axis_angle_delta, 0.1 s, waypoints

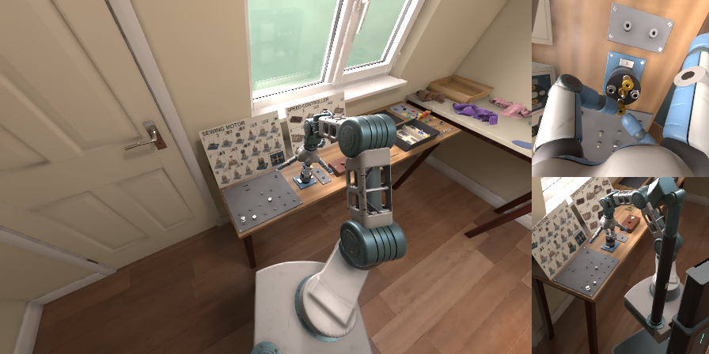R 610 -37 829, 0 0 -100, -100 9 0, 14, tips 0 -16 128, 125 0 138, 0 17 128, -124 0 138. Base. Head -1 50. Camera 17 162 1497, 64 -1 -77, -1 -100 0

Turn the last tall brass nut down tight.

position: 0.0 0.0 0.0; rotation: 0.21 0.35 -0.91 0.2; gripper: 0.5; thumb: 0.0 0.5 0.0; index: 0.0 0.0 0.0; middle: 0.0 -0.5 0.0; ring: 0.1 0.0 0.1
base: 0.1 0.0 0.0
head: 0.4 0.1
